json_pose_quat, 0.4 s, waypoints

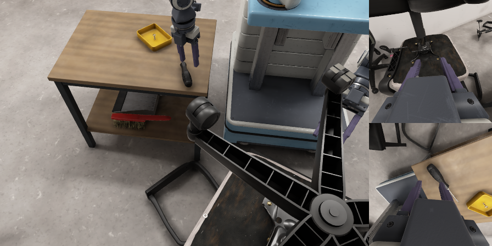R 403 -441 623, -6 10 -99, -43 -90 -7, 44. L 679 -39 650, 79 -45 -42, -49 -87 0, 50. Camera 1136 -346 1288, -58 -9 -81, -14 99 -1
{"right": {"position": [0.403, -0.441, 0.623], "rotation": [0.044, -0.974, 0.220, 0.038], "gripper": 0.044}, "left": {"position": [0.679, -0.039, 0.650], "rotation": [0.137, 0.814, -0.214, 0.523], "gripper": 0.050}}

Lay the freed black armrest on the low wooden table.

{"right": {"position": [0.482, -0.377, 0.619], "rotation": [0.027, -0.999, -0.020, 0.019]}}
